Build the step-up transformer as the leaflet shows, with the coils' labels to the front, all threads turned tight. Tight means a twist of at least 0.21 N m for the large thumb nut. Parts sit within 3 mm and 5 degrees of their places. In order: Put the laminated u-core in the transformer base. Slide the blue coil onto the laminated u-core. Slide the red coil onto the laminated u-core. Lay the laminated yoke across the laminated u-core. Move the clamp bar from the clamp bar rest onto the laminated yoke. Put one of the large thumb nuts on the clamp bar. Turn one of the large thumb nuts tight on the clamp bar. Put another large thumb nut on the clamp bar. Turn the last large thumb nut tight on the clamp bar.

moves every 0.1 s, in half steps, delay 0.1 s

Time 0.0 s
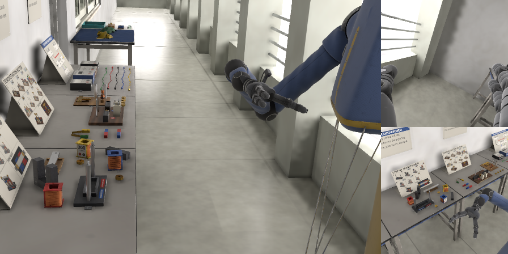C520 R583610627544506410415471456152t500408677i515590678m485590678e600660780

R503502496
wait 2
R503500496500500502500
R503500496501498504500
R505500497501498506500
R505500495501498506500
R507502495501498508500
R507500495501498510500
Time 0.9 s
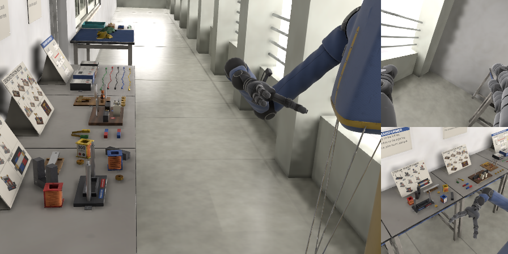C520 R583610626545509411417468455152t500408677i515590678m485590678e598658780

R507500495501496510500e479480507
R509500493502496512500
R509500493502496514500
R509500493502494514500
R509502493502494514500e471470504
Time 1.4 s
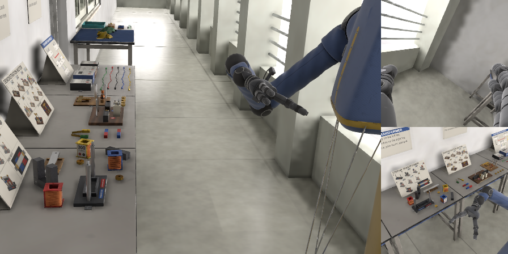C520 R585609625546515413423459452152t500408677i515590678m485590678e592653781

R509502493502494516500e471468508
R509500495501494520500e469466508
R509502495503492521500e465464503
R511502495503492521500e465462503
R511502495503492521500e465460505
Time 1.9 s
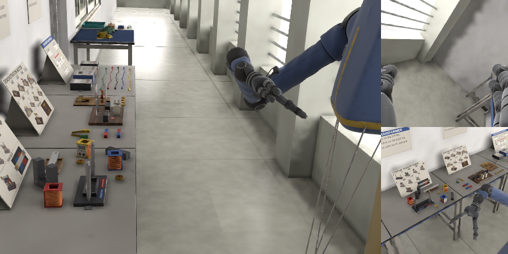C520 R587610625549524416434448447152t500408677i515590678m485590678e584645782

R510504497503492523500e465456505
R508504497503490525500e463454505
R508504497502490527500e461450503
R510506499504488527500e461448503
R508506501504488527500e462444501
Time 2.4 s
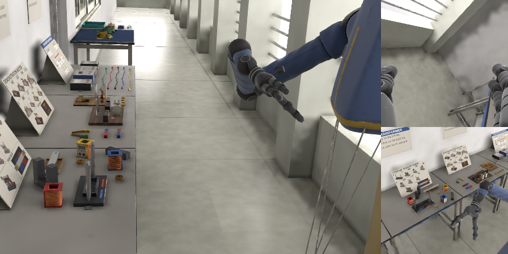C520 R590611625549538421454434440152t500408677i515590678m485590678e574633782

R508508501504488527500e463442505
R506510503504486527500e463440505
R505510505504486527500e463436505
R503510507504486529500e465434505
R503512508506484531500e463428503
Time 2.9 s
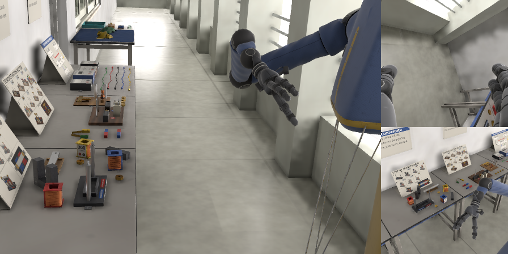C520 R591613626547551428476428434152t500408677i515590678m485590678e565618783

R503510510506482531500e465428501
R500510512506482529500e467428501
R498512514508484529500e469426502
R496512516508482531500e470422500
R493512517508480531500e472420500
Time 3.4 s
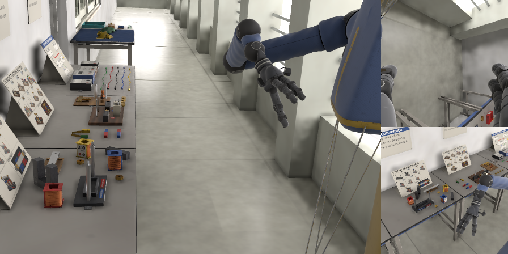C520 R590616630541566438507429430152t500408677i515590678m485590678e557599783

R491512519508480529500e475418503
R491512523510480530500e477414503
R488510525510480530500e480414499
R486510526510478530500e482414497
R484508528510478530500e484412496
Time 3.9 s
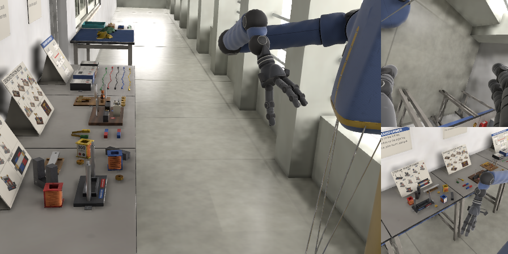C520 R587619637531581450539441430152t500408677i515590678m485590678e551577783

R482508530512478530500e486410496
R479506531512478528500e490414497
R477504533514476528500e491410493
R477502535514478528500e494410497
R475500537514478526500e501410494
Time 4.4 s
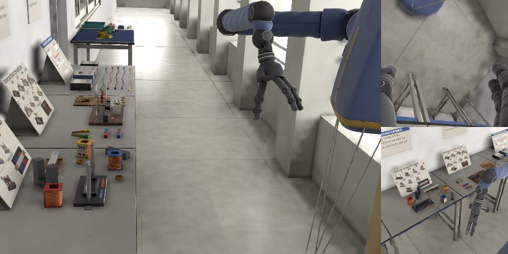C520 R580621648516592465569464437152t500408677i515590678m485590678e549555782

R470498540514476526500e504410499
R468500542516474527500e506410499
R461500545516474527500e510414501
R457502548516472527500e513418506
R450502553517468525500e518418513
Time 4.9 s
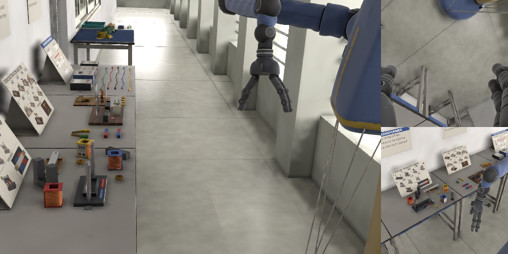C520 R571621659501598478586488451152t500408677i515590678m485590678e551532783

R443502559519466525500e522418515
R438498564519466525500e527420520
R438496568519466523500e531422523
R442492568521466521500e531426521
R442488568521466521500e534428517
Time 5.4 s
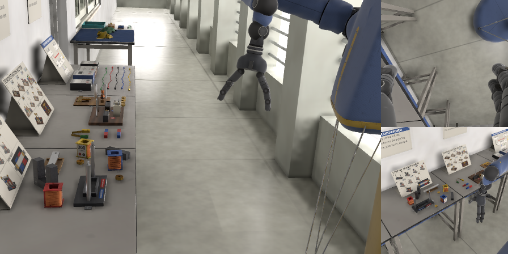C520 R552620679483598493598516485152t500408677i515590678m485590678e558511788

R441484570523466520500e536430519
R445482571524470518500e534436517
R447480571524470516500e536436517
R449476572524470516500e540436518
R453472574524472514500e542438516
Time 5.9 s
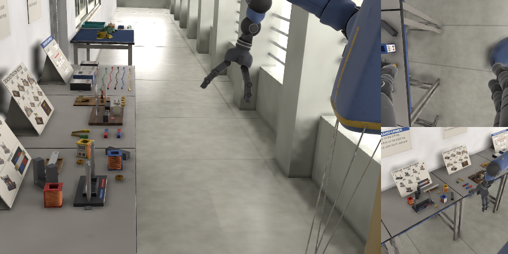C520 R538616697469595504594530516152t500408677i515590678m485590678e568494793

R457470573525474512500e540444516
R458468571525476512500e539448512
R462470567525478510500e539450512
R464466568525478508500e541452512
R469466564523478507500e540456514
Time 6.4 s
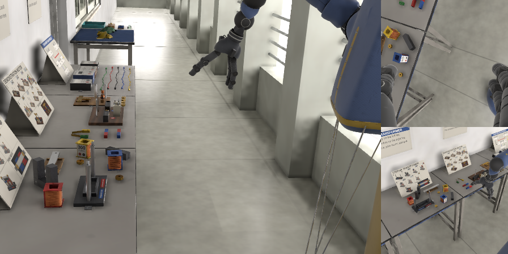C520 R526608717458589516584532544152t500408677i515590678m485590678e579480797

R473464565523480507500e538458514
R475466561523482505500e537462511
R477466559523482505500e537464509
R480466556521484505500e537466509
R482466554520486503500e535470511
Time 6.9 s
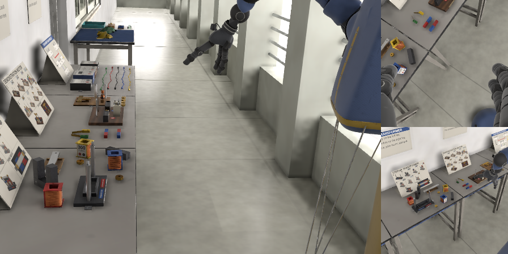C520 R518598735450583525572524565152t500408677i515590678m485590678e589470800

R485468550520488503500e533472509
R487468549520488503500e531474508
R490470545518488503500e529478508
R490472541516490500500e527480508
R492476539516492500500e525482508
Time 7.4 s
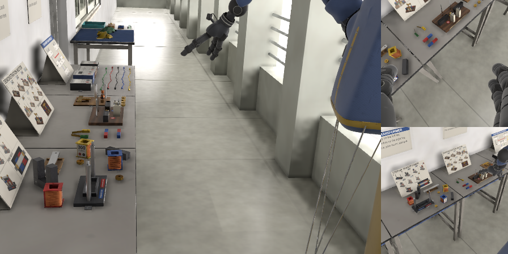C520 R514589749445577532563514576152t500408677i515590678m485590678e598463802

R493476533514492502500e523484507
R496478530512492502500e521486507
R498478528512494500500e519486507
R499482524510496499500e518490505
R497486518508496501500e515494506
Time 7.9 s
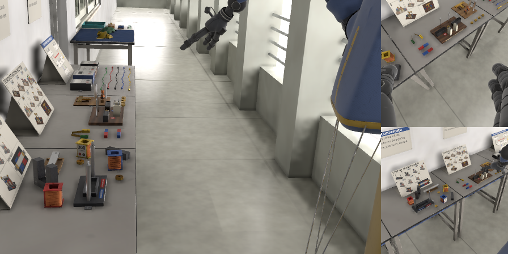C520 R512583758442573537558504582152t500408677i515590678m485590678e603459804

R498488514508496501500e511494506
R500490512e509496505
R501494508504498501500
R501496504504498501500
hold
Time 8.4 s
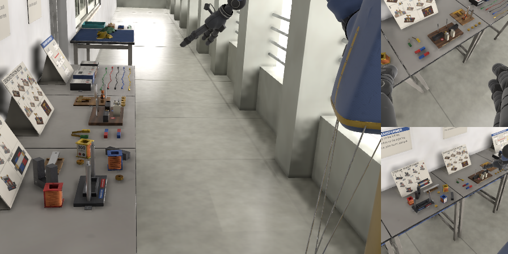C520 R511581762441571539555501583152t500408677i515590678m485590678e606457804

hold
hold
hold
hold
R505500495
hold
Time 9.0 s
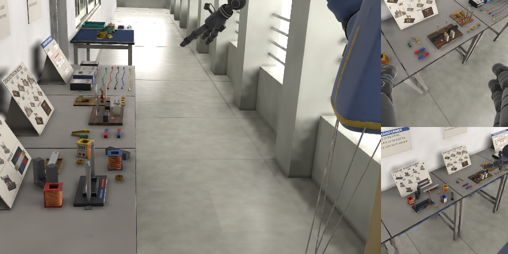C520 R511580762441571539555500583152t500408677i515590678m485590678e606457804

hold
hold
B501499501
B504495506
B509490513
B514484520
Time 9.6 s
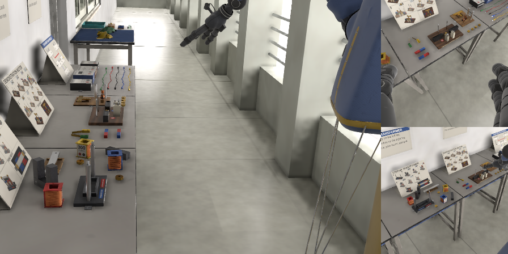C520 R509580761440570538554500584152t500408677i515590678m485590678e602457805

B519479527
R500502498 B523473533
B528468539
B533464546
B536461551
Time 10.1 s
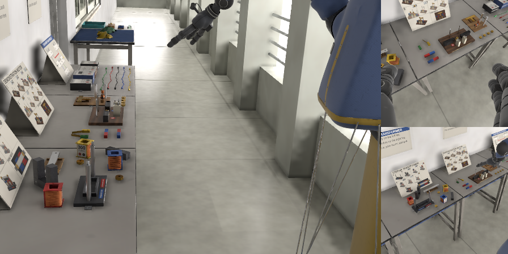C520 R490580755436571531544500590152t500408677i515590678m485590678e574457809

B540457555
B543454559
B546451563
B548449566
B549449567
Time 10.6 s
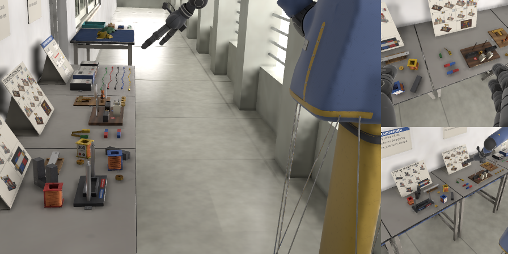C520 R459580737431571517523500597152t500408677i515590678m485590678e528457808

B550448569
B550447568
B549448567
R504500498500500500500 B548449566
B545452562
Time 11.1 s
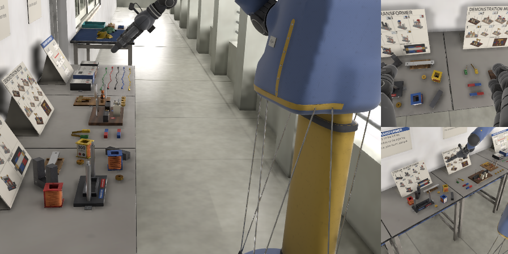C520 R428581709429571499499500600152t500408677i515590678m485590678e478457794

B544453560
B540457556
B537460551
B533464545
R506498501 B529468540
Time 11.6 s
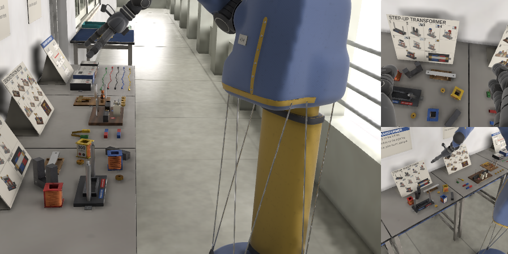C520 R409580680431571484478500598152t500408677i515590678m485590678e441457775

B524474534
B519479528
B514484520
B509489513
hold
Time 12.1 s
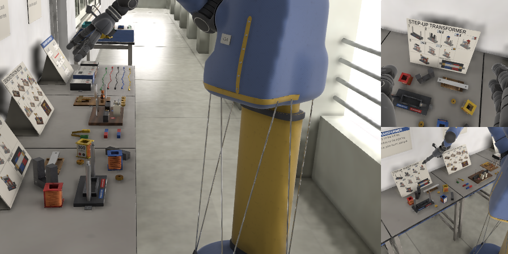C520 R401580663433571477468500595152t500408677i515590678m485590678e426457764

hold
hold
hold
hold
hold
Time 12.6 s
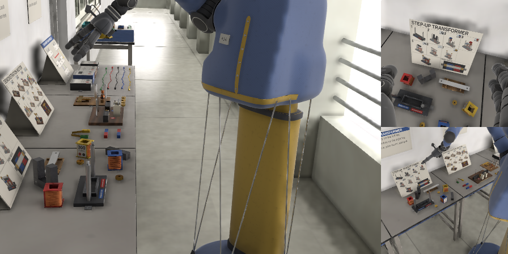C520 R401580663433571477467500595152t500408677i515590678m485590678e425457764

R504498500
hold
Re500508509
Re503514514
Re504516516
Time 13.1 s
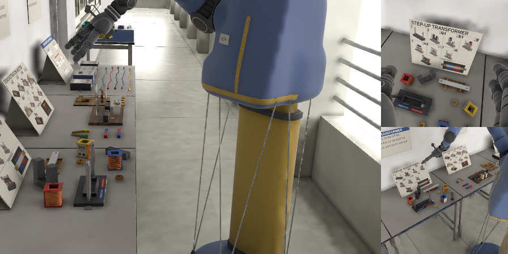C520 R401580663433571477467500595152t500408677i515590678m485590678e426458765

Re505516518
Re505518518
Re506522519
Re507524521
Re508526523
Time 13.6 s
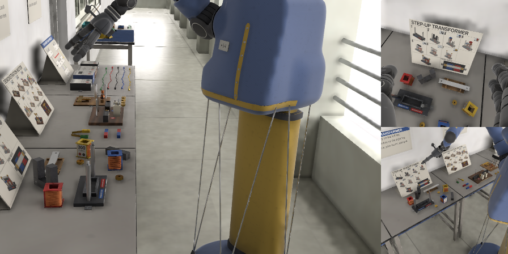C520 R401580663433571477467500594152t500408677i515590678m485590678e428463769

Re511528524
Re511530524
Re511530524
Re510530522
Re510532522
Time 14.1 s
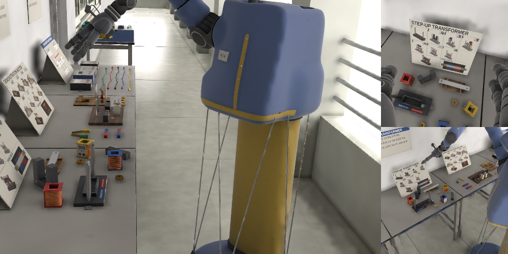C520 R401580663433571477467500594152t500408677i515590678m485590678e432470774

Re510532522
Re511532519
Re511532519
Re511532519
Re510532517
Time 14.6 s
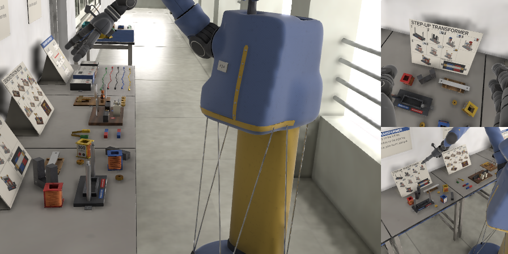C520 R401580663433571477467500594152t500408677i515590678m485590678e435478779

Re512532516
Re512532516
Re511532515
Re510532513
Re509526511
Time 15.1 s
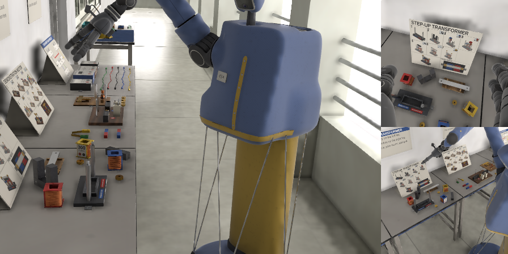C520 R401580663433571477467500595152t500408677i515590678m485590678e439486783

Re506520510
R503502498e504518507
Re501516506
hold
hold
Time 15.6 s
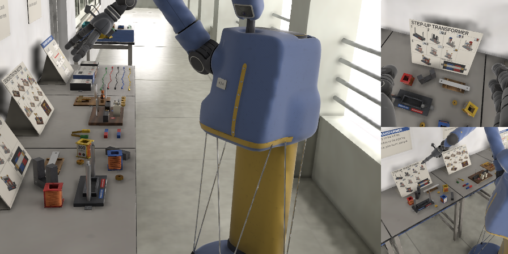C520 R401580663433571477467500594152t500408677i515590678m485590678e441490785

hold
hold
E497501
E479503
E449508
E419513
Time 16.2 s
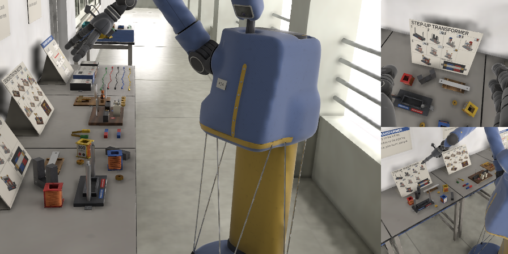C520 R401580663433571477467500595152t500408677i515590678m485590678e441490785

E403516
E408515
E433511
hold
hold
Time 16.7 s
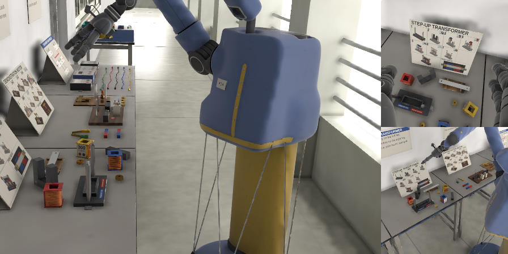C520 R401580663433571477467500594152t500408677i515590678m485590678e441490785

hold
hold
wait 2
R496520488499496502500t500501500i500499500m500499500
R485542474499492502500t500510500i500490500m500490500
R473566460499486502500t500512500i500488500m500488500
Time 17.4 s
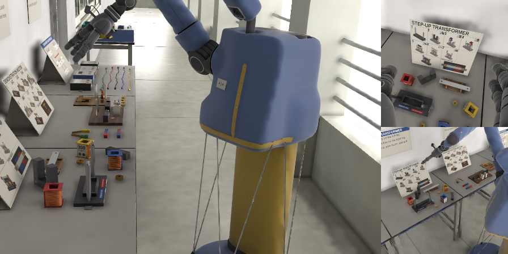C520 R399584660434570475465500594152t500411677i515587679m485587679e438492783

R470576453498484503500t500511499i500489499m500489499e454544476
R471584452497482505500t500504501i500501500m500501500e454548476
R473588453497480505500t500510503i500492502m500492502e448552477
R472590457497480505500t500500499i500497500m500497500
R473592460497482505500t500500498i500497499m500497499
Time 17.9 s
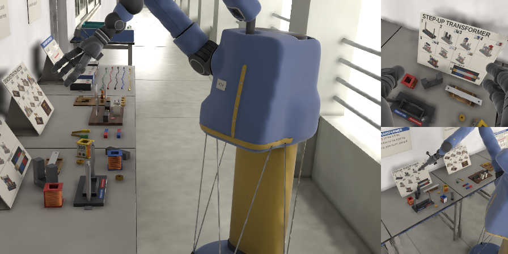C520 R392604649436568465452499588129t500425679i515576679m485576679e425504775

R477594465495482504500t500498498i500503499m500503499
R480594464495480504500t500512502i500492501m500492501e446566493
R481596470495480504500t500501500i500499500m500499500e448566496
R482598472495482504500t500507501i500493501m500493501
R484600476496482502500t500494499i500504499m500504499
